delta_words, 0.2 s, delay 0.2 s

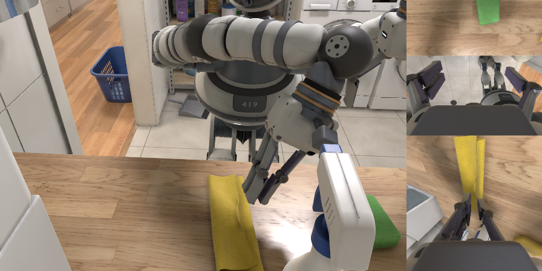R 83 373 369, -45 85 -25, 89 47 -1, 14. L 307 294 483, 0 100 0, -100 0 8, 120. Camera 1354, -1 59 81, 100 1 0

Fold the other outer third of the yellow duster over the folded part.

R right 1 up 57 away 26 cw 2 tipright 14 open 55 L right 0
